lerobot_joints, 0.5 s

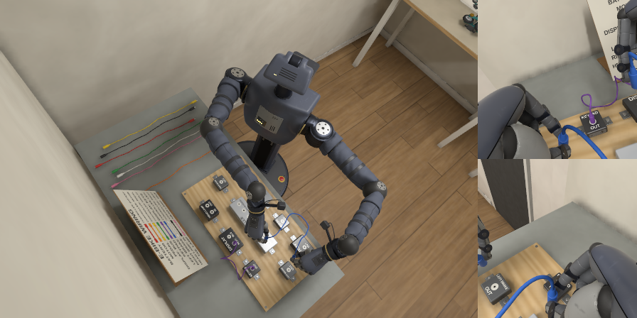R joints 104 -12 -92 58 86 -55 75, 572 269 227, -18 47 -87, 98 20 -9, 0, tips 14 39 123, 17 60 127, 6 45 63, -10 42 56, -20 38 54. L joints 84 76 -70 85 111 -62 -4, 571 405 211, 3 -37 -93, -96 25 -13, 0, tips 14 -36 124, 16 -57 126, 7 -45 63, -10 -42 56, -20 -38 54. Torso joints 641. Base. Camera 934 200 1448, -42 -15 -89, -55 83 12
{"right_j1.pos": 103.7, "right_j2.pos": -11.7, "right_j3.pos": -92.0, "right_j4.pos": 57.8, "right_j5.pos": 86.3, "right_j6.pos": -55.0, "right_j7.pos": 74.7, "right_grip.pos": 0, "right_thumb_x.pos": 13.6, "right_thumb_y.pos": 38.7, "right_thumb_z.pos": 123.2, "right_index_x.pos": 16.8, "right_index_y.pos": 59.7, "right_index_z.pos": 126.8, "right_middle_x.pos": 6.4, "right_middle_y.pos": 45.1, "right_middle_z.pos": 63.2, "right_ring_x.pos": -9.7, "right_ring_y.pos": 42.2, "right_ring_z.pos": 56.1, "right_little_x.pos": -20.3, "right_little_y.pos": 38.0, "right_little_z.pos": 54.0, "left_j1.pos": 84.0, "left_j2.pos": 75.9, "left_j3.pos": -69.7, "left_j4.pos": 84.8, "left_j5.pos": 110.9, "left_j6.pos": -61.8, "left_j7.pos": -3.7, "left_grip.pos": 0, "left_thumb_x.pos": 14.2, "left_thumb_y.pos": -35.5, "left_thumb_z.pos": 123.7, "left_index_x.pos": 15.9, "left_index_y.pos": -56.7, "left_index_z.pos": 125.8, "left_middle_x.pos": 6.6, "left_middle_y.pos": -44.7, "left_middle_z.pos": 63.0, "left_ring_x.pos": -10.0, "left_ring_y.pos": -42.3, "left_ring_z.pos": 56.2, "left_little_x.pos": -20.2, "left_little_y.pos": -38.3, "left_little_z.pos": 54.2, "t1.pos": 641.5, "forward.pos": 0.0, "left.pos": 0.0, "turn_left.pos": 0.0}

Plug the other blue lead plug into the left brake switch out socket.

{"right_j1.pos": 92.7, "right_j2.pos": -9.8, "right_j3.pos": -93.2, "right_j4.pos": 65.2, "right_j5.pos": 75.6, "right_j6.pos": -43.2, "right_j7.pos": 75.1, "right_grip.pos": 1, "right_thumb_x.pos": 18.2, "right_thumb_y.pos": 63.1, "right_thumb_z.pos": 112.0, "right_index_x.pos": 19.7, "right_index_y.pos": 36.0, "right_index_z.pos": 117.2, "right_middle_x.pos": 6.4, "right_middle_y.pos": 45.2, "right_middle_z.pos": 63.1, "right_ring_x.pos": -9.9, "right_ring_y.pos": 41.7, "right_ring_z.pos": 56.1, "right_little_x.pos": -19.8, "right_little_y.pos": 38.4, "right_little_z.pos": 54.5, "left_j1.pos": 76.1, "left_j2.pos": 73.2, "left_j3.pos": -71.9, "left_j4.pos": 72.9, "left_j5.pos": 119.0, "left_j6.pos": -60.3, "left_j7.pos": -1.9, "left_grip.pos": 0, "left_thumb_x.pos": 18.1, "left_thumb_y.pos": -61.8, "left_thumb_z.pos": 112.6, "left_index_x.pos": 21.6, "left_index_y.pos": -28.9, "left_index_z.pos": 111.5, "left_middle_x.pos": 6.5, "left_middle_y.pos": -44.8, "left_middle_z.pos": 63.3, "left_ring_x.pos": -10.6, "left_ring_y.pos": -41.9, "left_ring_z.pos": 56.2, "left_little_x.pos": -19.3, "left_little_y.pos": -38.4, "left_little_z.pos": 54.7, "t1.pos": 638.5, "forward.pos": 0.0, "left.pos": 0.0, "turn_left.pos": 0.0}
